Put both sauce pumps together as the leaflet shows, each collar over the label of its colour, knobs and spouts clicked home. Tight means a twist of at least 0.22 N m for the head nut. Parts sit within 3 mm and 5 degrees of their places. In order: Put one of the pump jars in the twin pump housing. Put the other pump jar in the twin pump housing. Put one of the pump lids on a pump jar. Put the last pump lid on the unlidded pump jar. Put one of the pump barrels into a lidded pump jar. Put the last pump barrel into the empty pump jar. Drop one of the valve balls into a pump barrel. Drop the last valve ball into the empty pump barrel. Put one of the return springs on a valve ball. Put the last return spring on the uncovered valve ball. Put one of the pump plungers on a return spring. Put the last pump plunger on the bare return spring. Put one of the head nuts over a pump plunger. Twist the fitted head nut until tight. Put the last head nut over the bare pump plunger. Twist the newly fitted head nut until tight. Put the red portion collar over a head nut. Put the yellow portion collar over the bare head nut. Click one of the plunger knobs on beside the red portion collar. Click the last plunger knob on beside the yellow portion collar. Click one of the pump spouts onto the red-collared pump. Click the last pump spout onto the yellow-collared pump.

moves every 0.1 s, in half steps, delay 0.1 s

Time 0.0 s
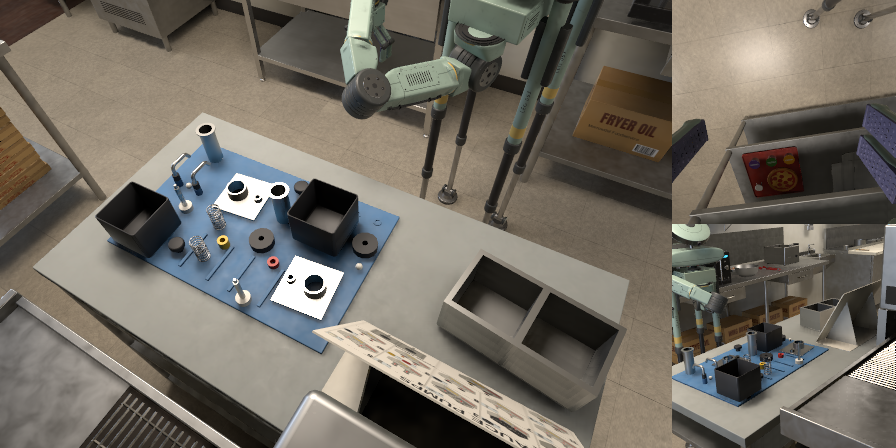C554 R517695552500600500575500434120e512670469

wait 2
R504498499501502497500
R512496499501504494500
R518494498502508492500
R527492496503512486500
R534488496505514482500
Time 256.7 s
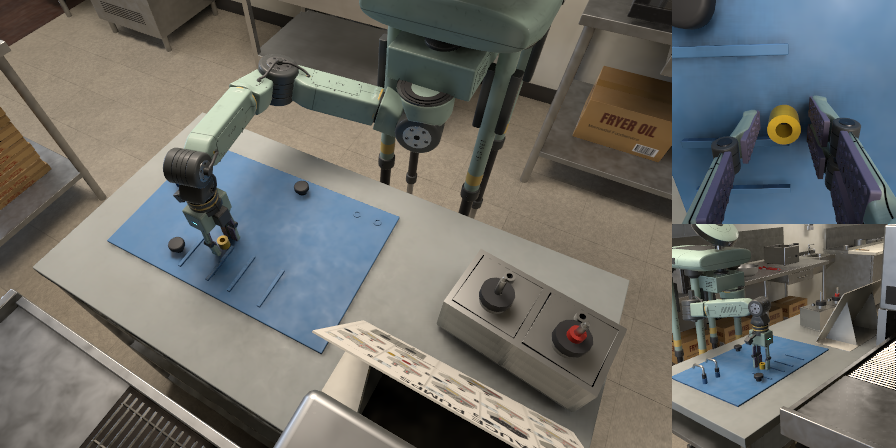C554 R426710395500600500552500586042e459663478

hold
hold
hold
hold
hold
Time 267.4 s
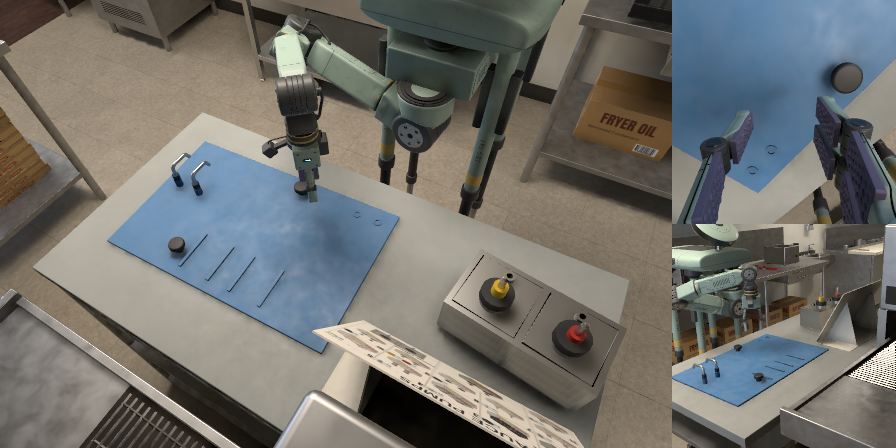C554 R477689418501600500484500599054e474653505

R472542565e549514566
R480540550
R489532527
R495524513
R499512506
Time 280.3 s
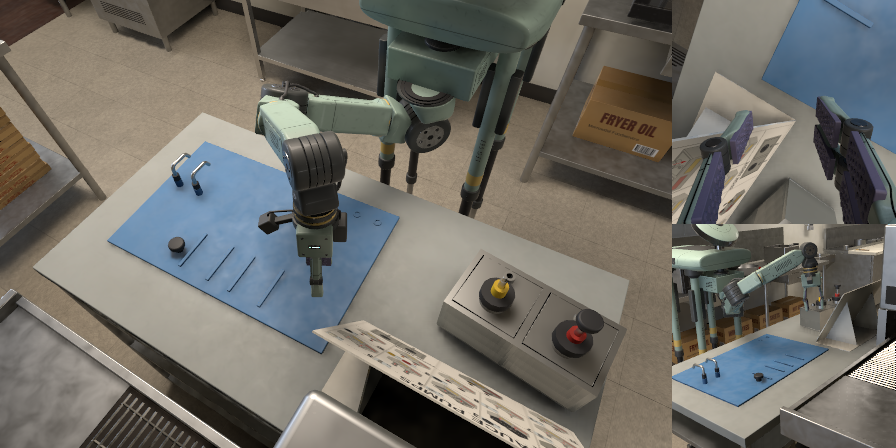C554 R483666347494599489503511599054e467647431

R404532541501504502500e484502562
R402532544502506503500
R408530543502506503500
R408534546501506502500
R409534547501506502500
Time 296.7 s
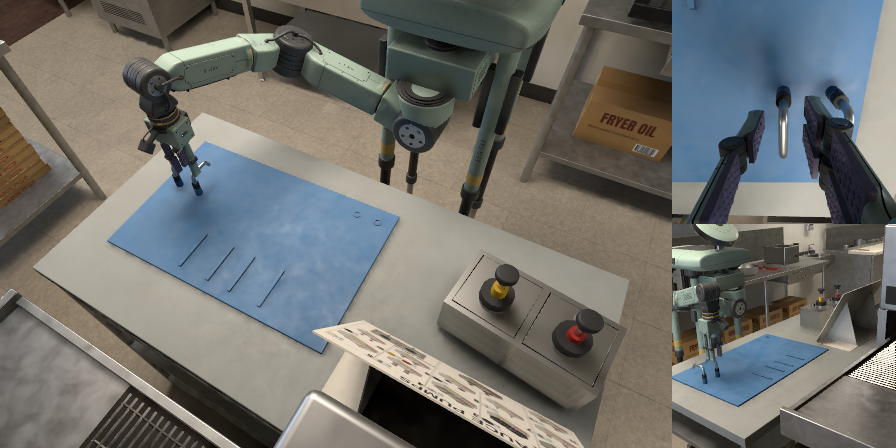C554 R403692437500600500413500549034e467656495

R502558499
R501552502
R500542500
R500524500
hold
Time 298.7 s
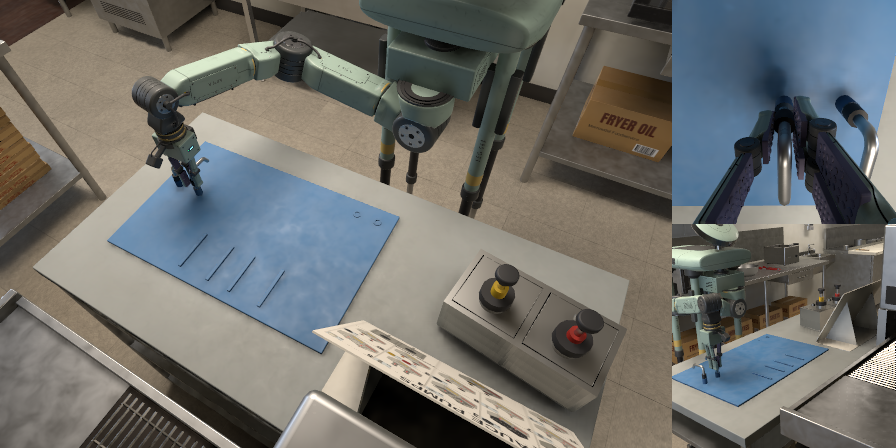C554 R403700437500600500413500550016e467661498

R500480500
hold
hold
hold
R517482493
R539466486
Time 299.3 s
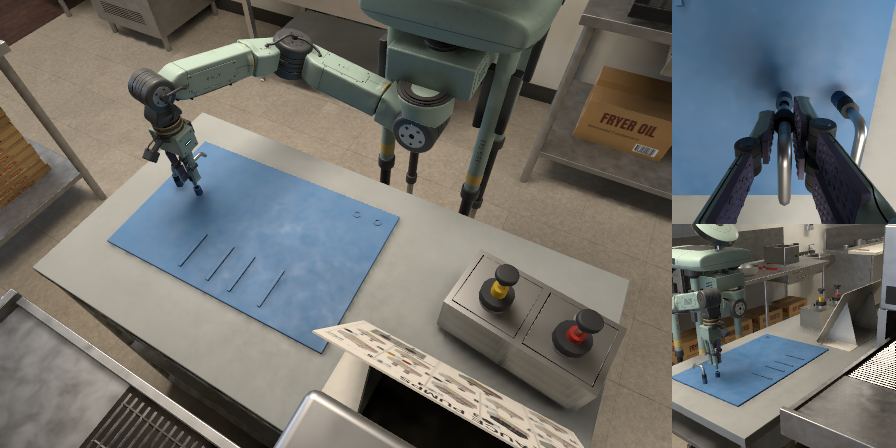C554 R403697437500600500413500550016e467659497

R566460477
R587466468500502500500
R597470461
R600474459501502497500
R600480459499504496500
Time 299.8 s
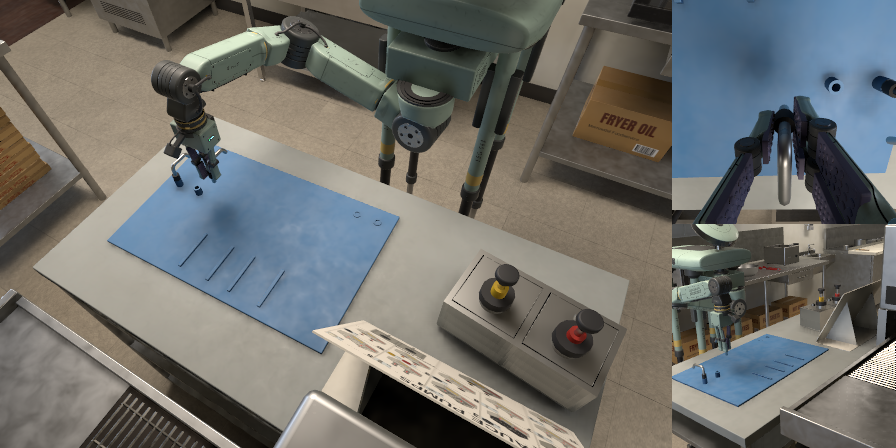C554 R422688430498600500414498551016e472653501

R602482458
R599482457501502497500
R601482456501502497500e498488487
R601486453501502497500e495490482
R601488453501502497500e488496475
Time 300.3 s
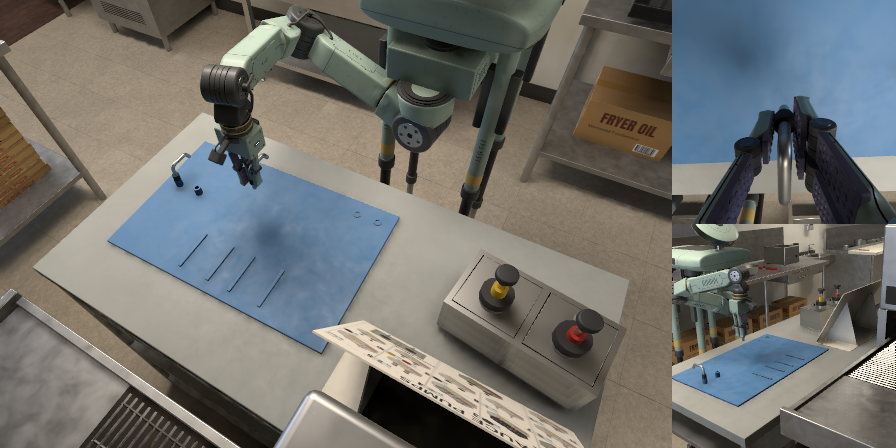C554 R448683419499600501415499553016e474648501

R603486452501502497500e481500465
R600486452e479498459
R598488453501502497500e478496450
R600488452499504498500e480492441
R601490449e481490436
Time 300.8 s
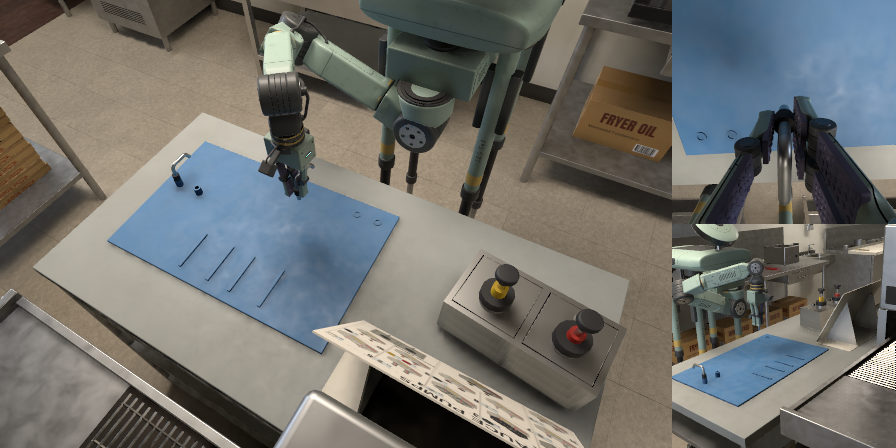C554 R475680406500600502416499554016e470646491

R599490450501502497500e489478430
R601490449501502497500e488482419
R599490447e488484411
R599490447499502498500e497478410
R596490449e500484403
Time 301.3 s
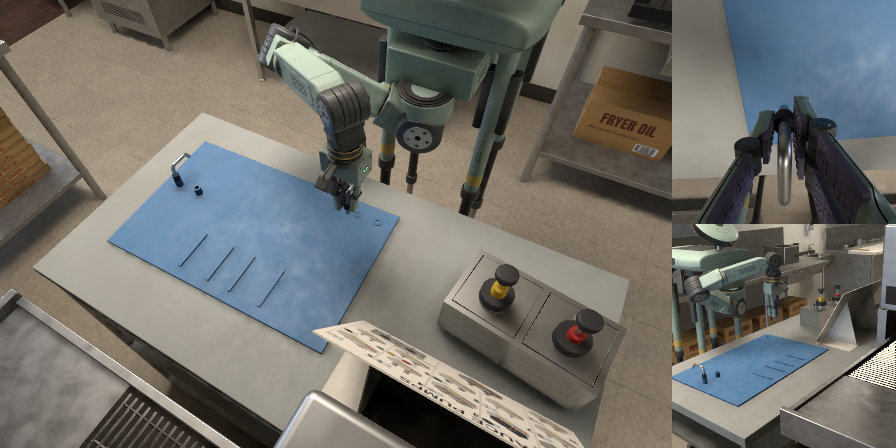C554 R502677393500600502417499556016e467641471

R598492448501502497500e500498389
R598492446501502497500e507502382
R597492444499504498500e516504378
R594492446e529496389
R597492447499502498500e538498388
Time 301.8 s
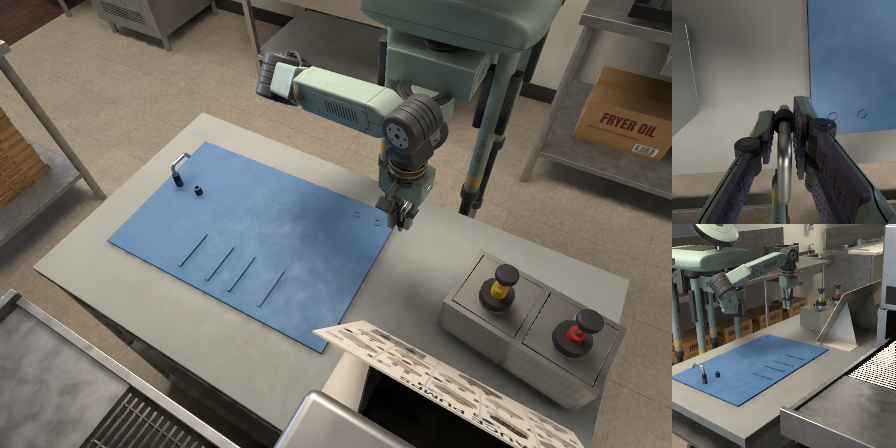C554 R530674377501600502419499559016e471638435

R596494445e546496394
R596494445499502498500e553506392
R596494445e561504398
R594494443499502498500e567512399
R593494442e573506412
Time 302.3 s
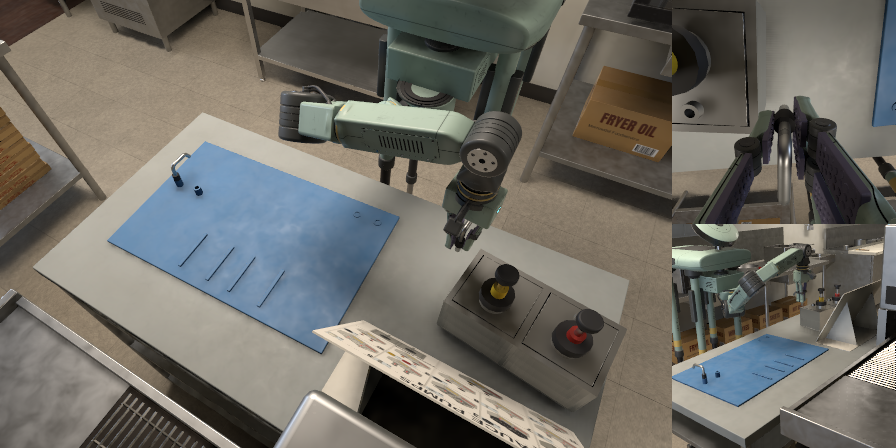C554 R554673364501600503420499560016e482638412

R595496441499504498500e580496426
R593496442e585488440
R591498441e587490446
R589498439497502499500e589494449
R588500441
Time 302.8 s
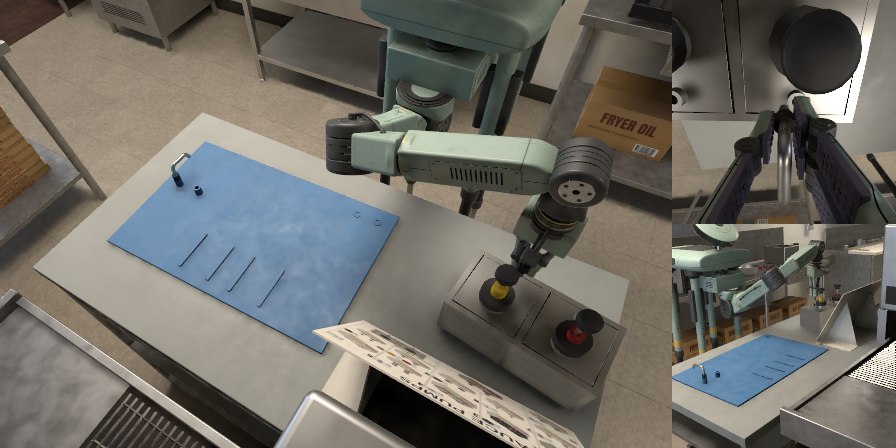C554 R579672349501600504421499561016e505638392

R581502445499502498500
R567504452
R551506461497502499500
R534508472
R521508481
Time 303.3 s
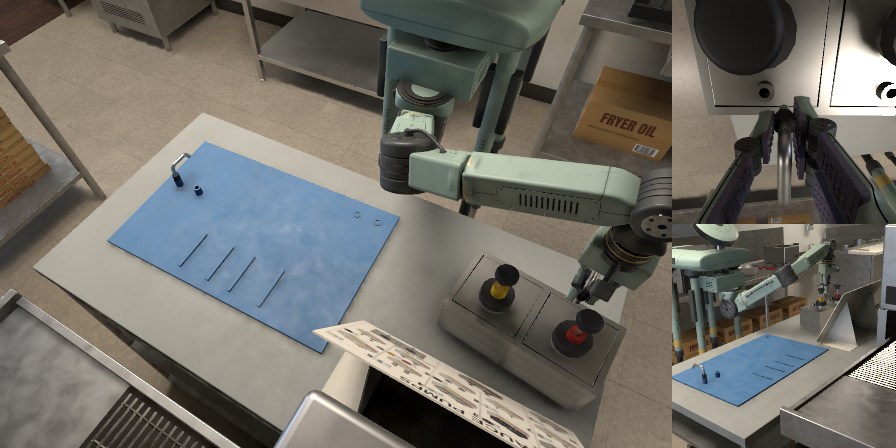C554 R599672336502600504422499563016e527638382

R506506491499500498500
R501502497
hold
hold
R492502491
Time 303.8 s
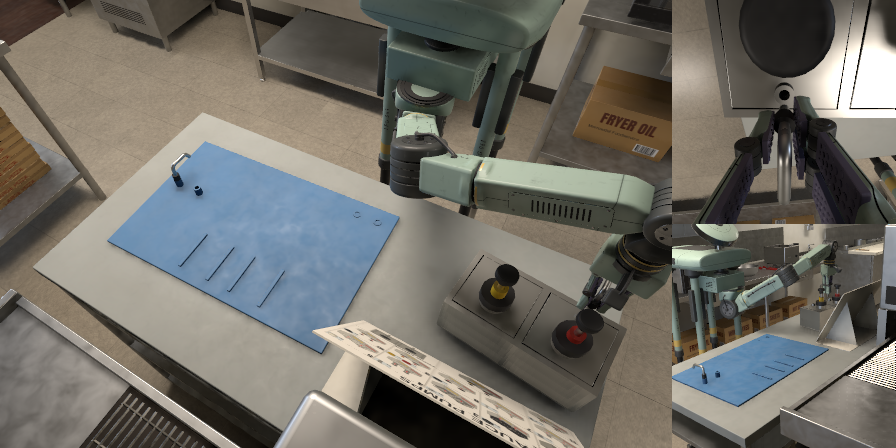C554 R602674333502600503422500563016e530639381

R487506485498500501500
R489508488
R497506495
R500504500
R500506500
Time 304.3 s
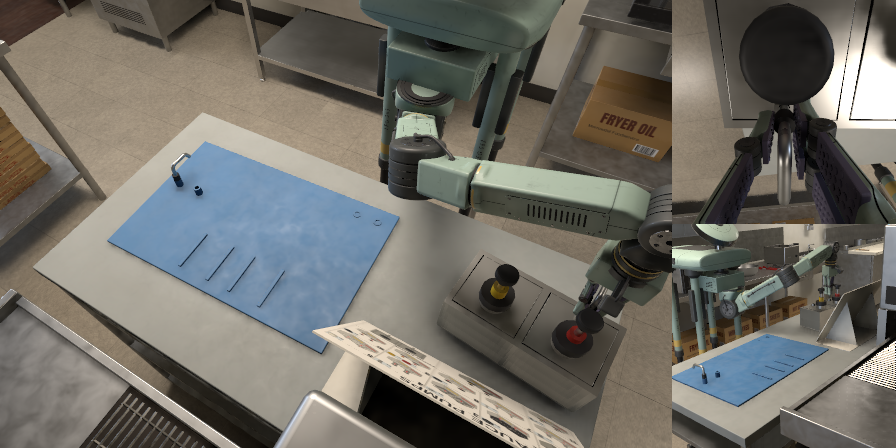C554 R600675331502600502422500563016e529640381

R500510500
R500512500
hold
R500502500
R500500500
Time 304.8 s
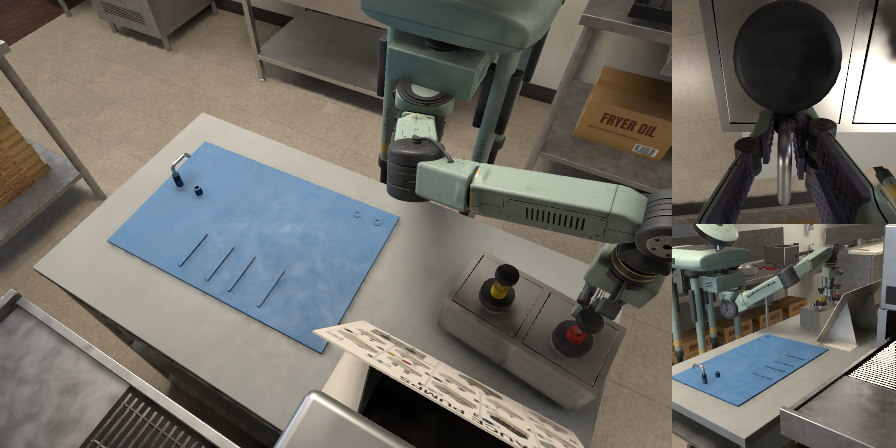C554 R600677331502600502422500563016e528641381

hold
R500502500
R500512500
R500524500
R500530500
R499528498
R499522498
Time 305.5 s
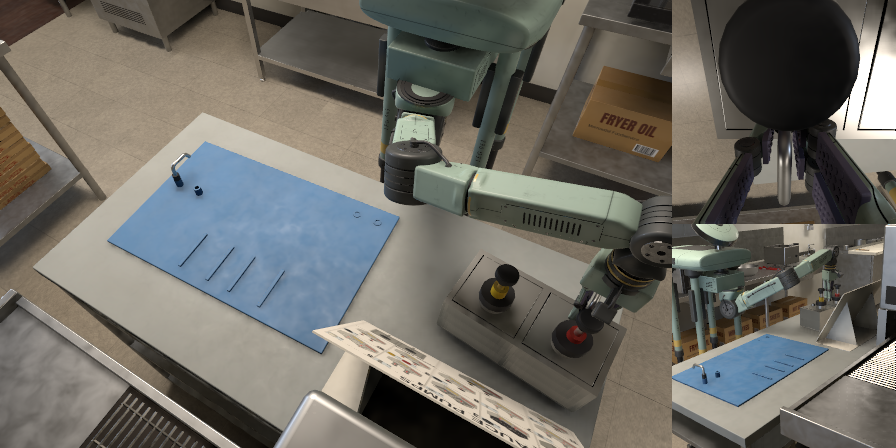C554 R600681331502600502422500563016e527642380

hold
hold
R499506498
R499496498
R499494498
hold
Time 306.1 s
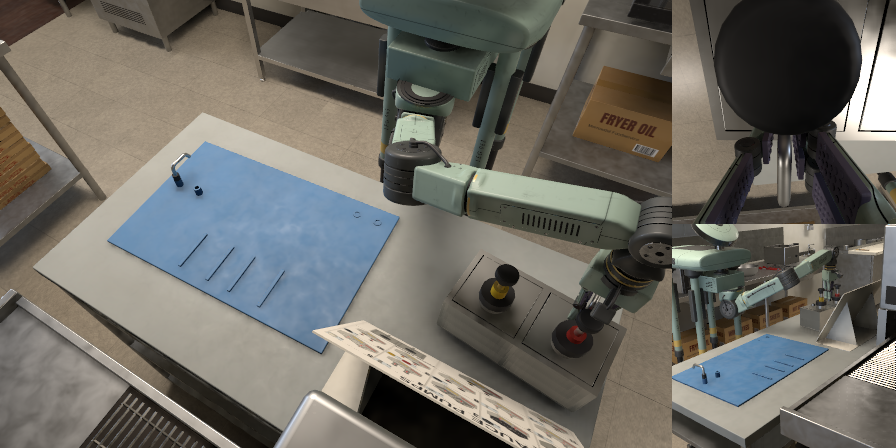C554 R600681331502600502422500563016e527642380

R500494500
hold
hold
R500498500
R500502500500500500524
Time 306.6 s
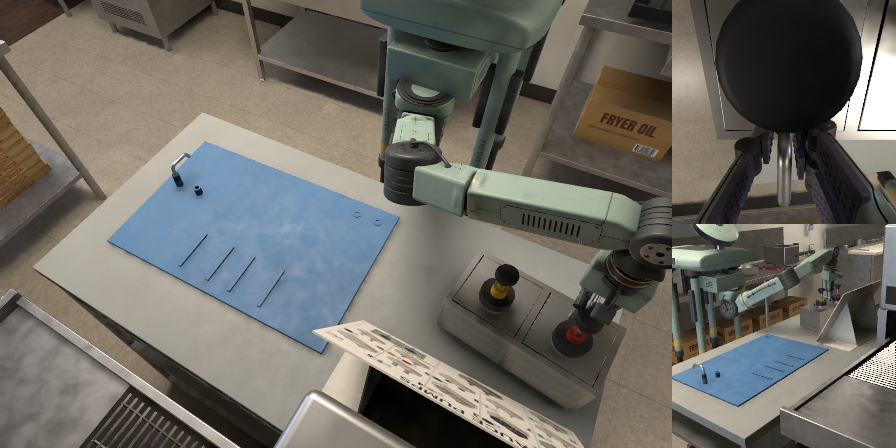C554 R600681331502600502422500563016e527642380

hold
hold
hold
hold
hold
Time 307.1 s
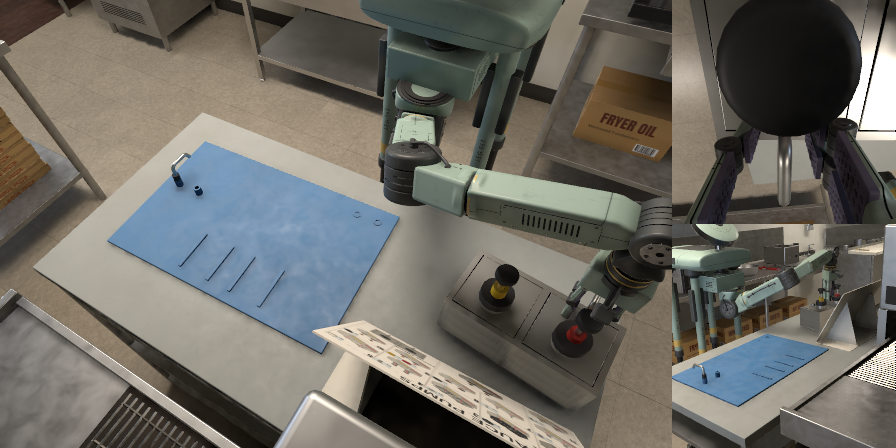C554 R600681331502600502422500563040e527642380

hold
hold
R496470501
R488440503
R470418513500498500500
R449416520
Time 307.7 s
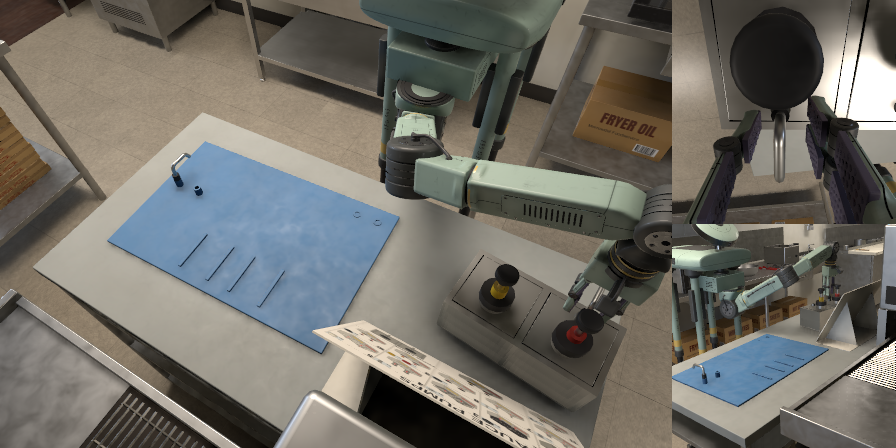C554 R598673332502600503422500563040e528640381

R428424529498498501500
R413442535498498501494
R406458539e423488540
R403472542503498501500
R399482544503496501500
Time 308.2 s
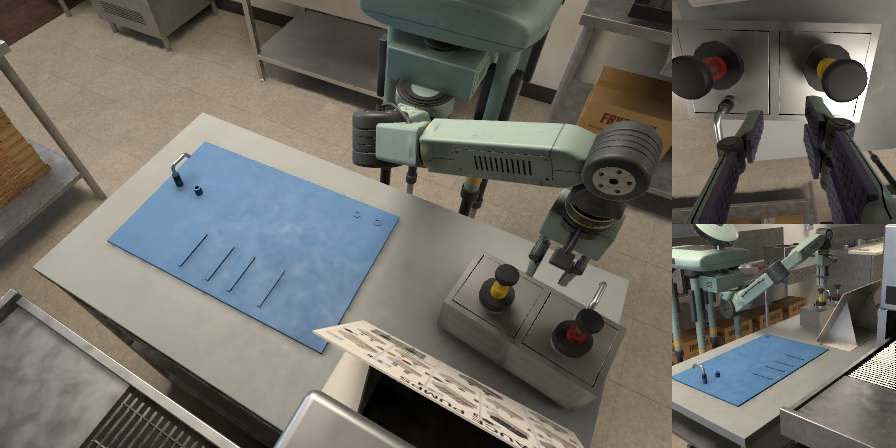C554 R577656341502600501421501561034e514632391

R396488546
R396494546501498502500
R396498546
R397502548501498502500
R395506549
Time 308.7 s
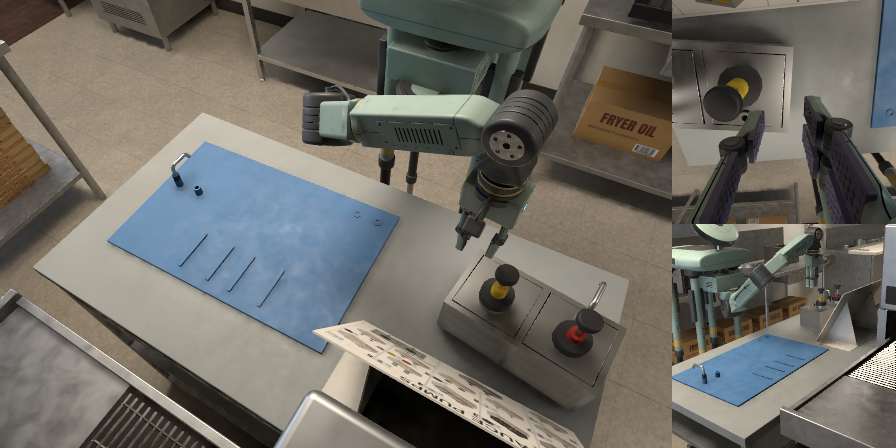C554 R549654353501600501420501560034e492633406

R400508548503498501500e434520571
R398510549503498501500e440514579
R398512549501496502500e446512587
R398514549e452512590
R401514550e460512590
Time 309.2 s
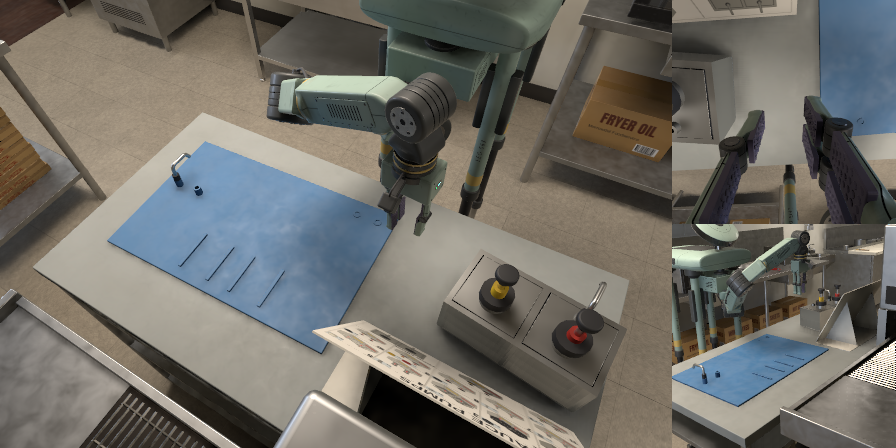C554 R522656366501600501418501558034e474637426

R399514551501498502500e466512593
R399516551e472514591
R399518551500498500500e478514589
R402518552e484514588
R402520554501498502500e491514586
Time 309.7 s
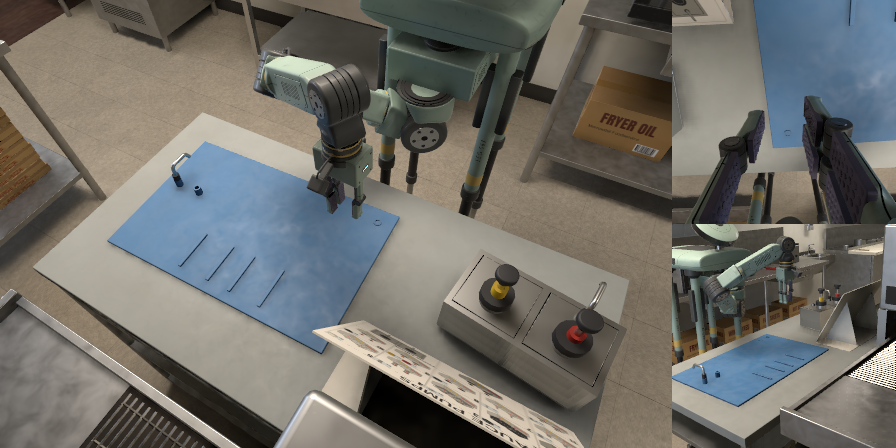C554 R496660380501600500417501556034e466641451

R402520554e495516578
R405520552501498502500e498516572
R403522553500498500500e501516569
R405522552500498500500e505512564
R405522552501498502500e515500565
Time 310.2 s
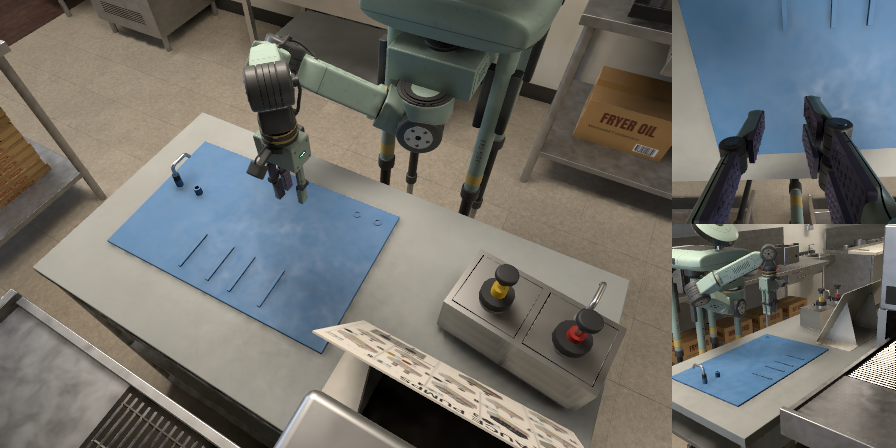C554 R470666394501600500416501555034e464646472

R404522555501498502500e520492561
R403522556499498503500e521492556
R406524554499498503500e512506543
R406524554e502520532
R407524556500498500500e506510527
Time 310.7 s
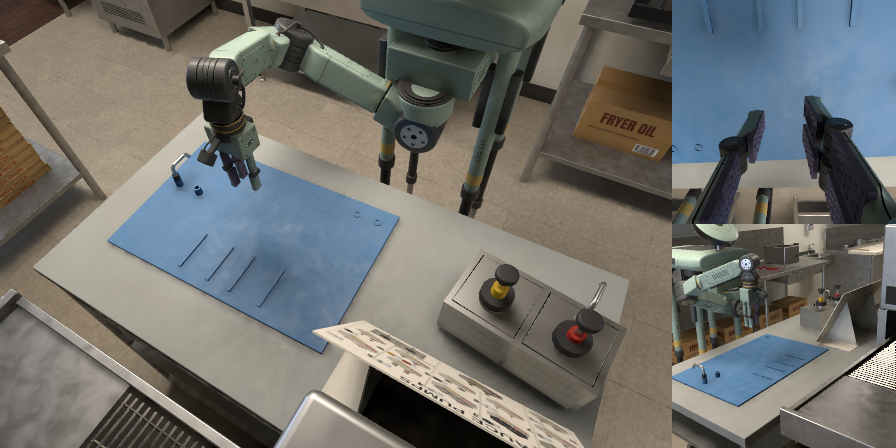C554 R444672409501600501415500553034e468647487

R407526556e512498525
R407524556499498503500
R406526557
R408528557499498503500
R408528557
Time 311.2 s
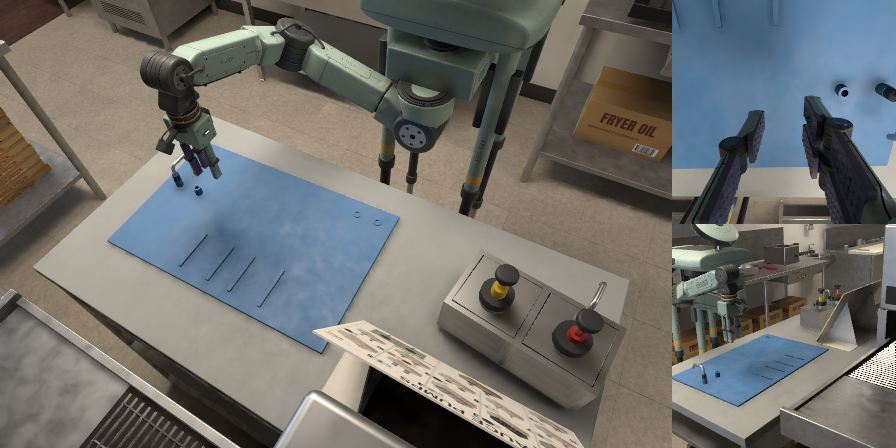C554 R419679425501600500414501552034e469650492

R408526557501498502500
R412526555501496502500
R419526552
R432524546
R444520535
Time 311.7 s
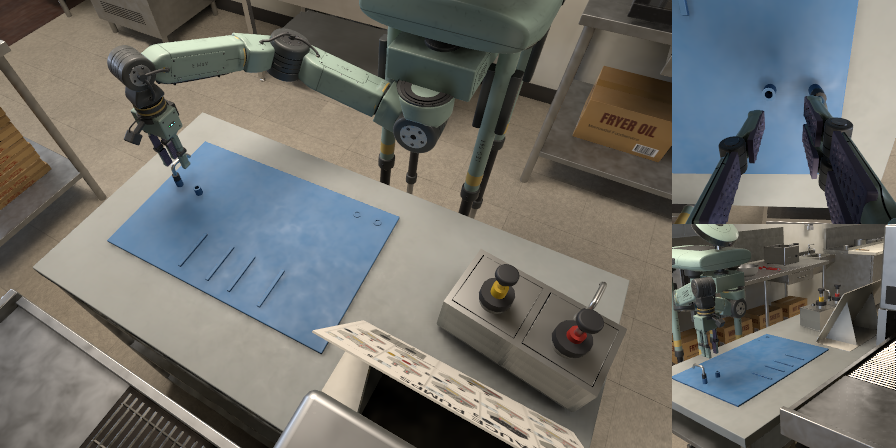C554 R396686440501600500413501550034e466655490

R460516522
R476510511499498503500
R489504502
hold
hold
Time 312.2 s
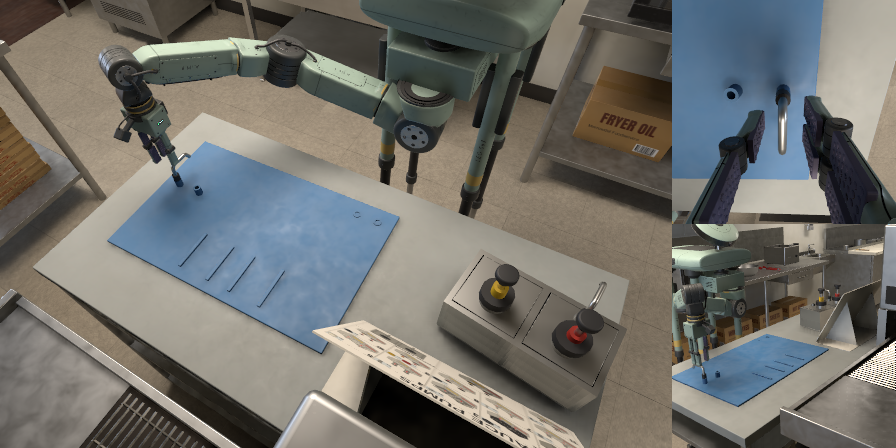C554 R389689445500600500413501549034e464657487

R500500500
R500502500
R502518499500502500500
R503536498
R502554499
R499558498
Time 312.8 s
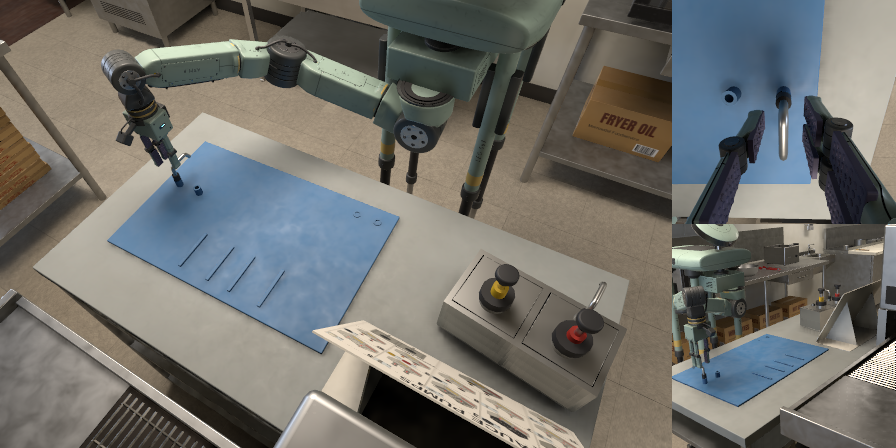C554 R389693445500600500413500550034e464658488

R500552500
R500540500
R500524500
hold
hold
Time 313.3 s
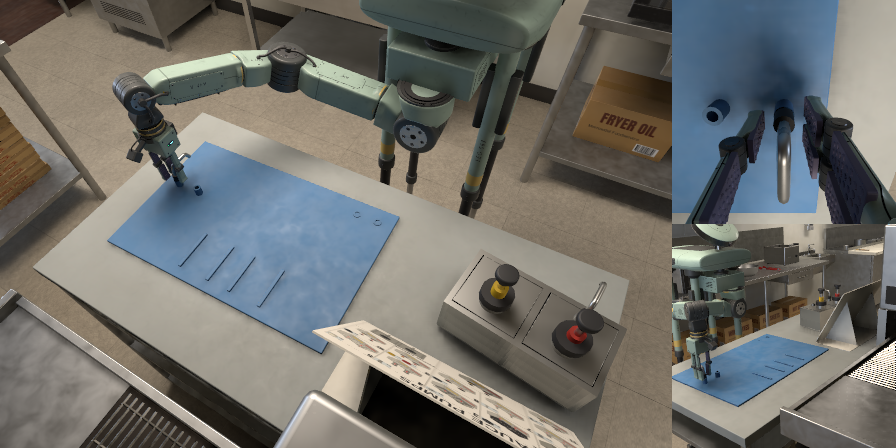C554 R389705445500600500413500550034e463664492

R500498500501500502474
hold
R500500500500500500500
hold
hold
